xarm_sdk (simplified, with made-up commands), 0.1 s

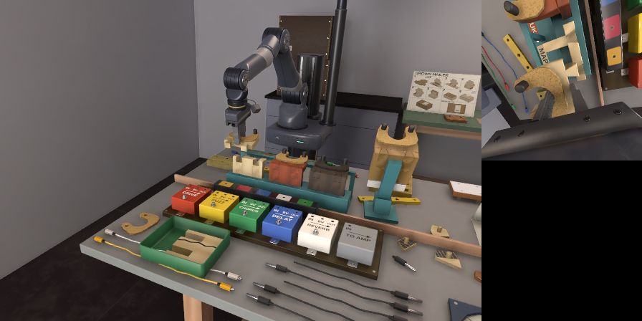R 614 -7 187, -17 0 -99, 99 3 -17, 34. Base. Camera 1633 533 578, -82 -43 -38, -47 88 1
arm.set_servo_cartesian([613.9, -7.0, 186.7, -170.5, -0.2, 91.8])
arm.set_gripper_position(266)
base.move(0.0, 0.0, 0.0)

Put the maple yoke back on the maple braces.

arm.set_servo_cartesian([609.2, 30.1, 185.7, -167.6, -0.2, 92.0])
arm.set_gripper_position(170)
base.move(0.0, 0.1, 0.0)
